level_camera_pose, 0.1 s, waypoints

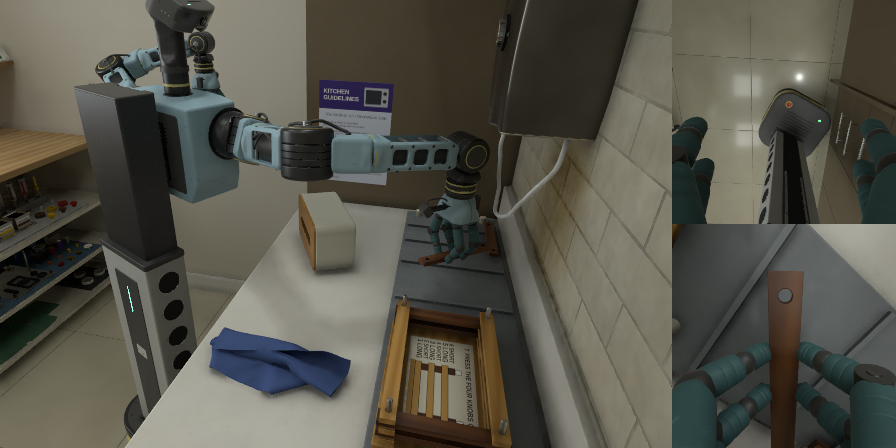R 253 468 815, 1 100 0, -44 0 90, 16, tips 18 -16 130, 19 16 131, -19 15 131, -19 -17 130. L -414 341 1482, 0 100 0, 98 0 -17, 112, tips 19 66 131, 19 -66 131, -19 -66 131, -19 66 131. Base. Camera 563, 1 45 90, 100 -2 0
R563617454501600500456500590016t500500500i500500500m500500500r500500500 L396585620500600500598500483112t500500500i500500500m500500500r500500500 B500500500

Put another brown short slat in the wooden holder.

R559615442501600500481500598001t500518492i500471485m500472485r500526487 L397585620500600500598500483112
